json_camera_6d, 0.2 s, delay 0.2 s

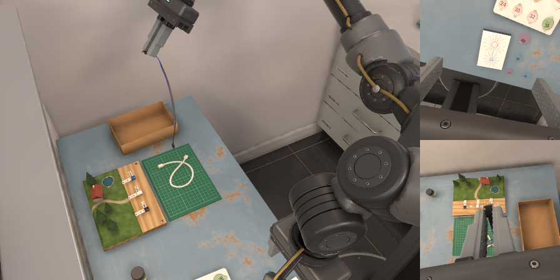R -129 -199 787, -53 79 30, -57 -60 56, 9. L 141 227 582, 1 67 74, -50 -64 59, 110. Camera 807, -1 -67 -74
{"right": {"position": [-0.129, -0.199, 0.787], "rotation": [-0.623, -0.127, -0.772, -0.575, -0.595, 0.561], "gripper": 0.009}, "left": {"position": [0.141, 0.227, 0.582], "rotation": [-0.868, 0.376, -0.324, -0.496, -0.638, 0.589], "gripper": 0.110}}

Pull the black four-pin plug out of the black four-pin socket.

{"right": {"position": [-0.204, -0.231, 0.815], "rotation": [-0.568, -0.185, -0.802, -0.584, -0.596, 0.551], "gripper": 0.000}, "left": {"position": [0.140, 0.227, 0.582], "rotation": [-0.868, 0.376, -0.324, -0.496, -0.638, 0.590], "gripper": 0.110}}
